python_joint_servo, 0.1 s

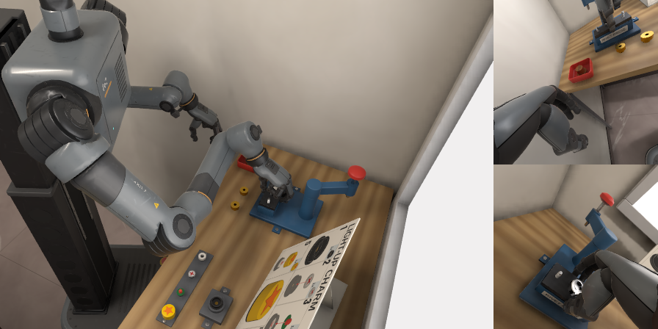R joints 39 23 -68 96 7 -94 99, 538 -8 55, 0 0 -100, 90 -43 0, 43, tips 16 16 124, 26 76 124, 6 76 124, -14 43 56. L joints -42 12 -20 141 -7 -67 15, 314 237 44, -10 -1 -99, -99 -5 10, 40, tips 17 -18 123, 26 -75 124, 6 -75 125, -13 -40 67. Torso joints 728. Base. Camera 385 -759 932, 6 70 -71, 100 -2 6
right.servo_j([0.678, 0.395, -1.183, 1.679, 0.131, -1.641, 1.723])
right.gripper.move(0.043)
right.move_thumb(0.016, 0.016, 0.124)
right.move_index(0.026, 0.076, 0.124)
right.move_middle(0.006, 0.076, 0.124)
right.move_ring(-0.014, 0.043, 0.056)
left.servo_j([-0.741, 0.215, -0.345, 2.457, -0.130, -1.176, 0.269])
left.gripper.move(0.040)
left.move_thumb(0.017, -0.018, 0.123)
left.move_index(0.026, -0.075, 0.124)
left.move_middle(0.006, -0.075, 0.125)
left.move_ring(-0.013, -0.040, 0.067)
torso.move(0.728)
base.move(0.000, 0.000, 0.000)

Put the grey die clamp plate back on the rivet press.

right.servo_j([0.676, 0.396, -1.184, 1.675, 0.128, -1.635, 1.725])
right.gripper.move(0.028)
right.move_thumb(0.023, 0.067, 0.102)
right.move_index(0.024, 0.049, 0.116)
right.move_middle(0.006, 0.050, 0.114)
right.move_ring(-0.013, 0.043, 0.056)
left.servo_j([-0.739, 0.215, -0.345, 2.456, -0.130, -1.176, 0.269])
left.gripper.move(0.041)
left.move_ring(-0.013, -0.040, 0.066)
